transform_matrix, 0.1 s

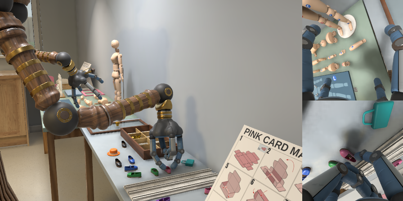R 656 -356 29, -4 -34 -94, 4 -94 34, 0, tips 0 35 114, 19 0 179, 0 -8 139, -19 0 179. L 447 467 180, 52 35 -78, 45 -89 -10, 195, tips 0 110 179, 110 0 179, 0 -110 179, -110 0 179. Base. Camera 279 -1301 500, 30 93 -21, 95 -31 0
right matrix: 0.998 0.043 -0.038 0.656 0.028 -0.939 -0.344 -0.356 -0.051 0.342 -0.938 0.029; gripper: 0.000; thumb: 0.000 0.035 0.114; index: 0.019 0.000 0.179; middle: 0.000 -0.008 0.139; ring: -0.019 0.000 0.179
left matrix: 0.727 0.451 0.517 0.447 0.300 -0.887 0.351 0.467 0.617 -0.100 -0.781 0.180; gripper: 0.195; thumb: 0.000 0.110 0.179; index: 0.110 0.000 0.179; middle: 0.000 -0.110 0.179; ring: -0.110 0.000 0.179
base: 0.000 0.000 0.000

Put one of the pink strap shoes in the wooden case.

right matrix: 0.998 0.044 -0.036 0.656 0.029 -0.939 -0.343 -0.357 -0.049 0.342 -0.938 0.027; thumb: 0.000 0.034 0.121; index: 0.020 0.000 0.180; middle: 0.000 -0.016 0.128
left matrix: 0.727 0.451 0.518 0.447 0.300 -0.887 0.352 0.467 0.618 -0.101 -0.780 0.180
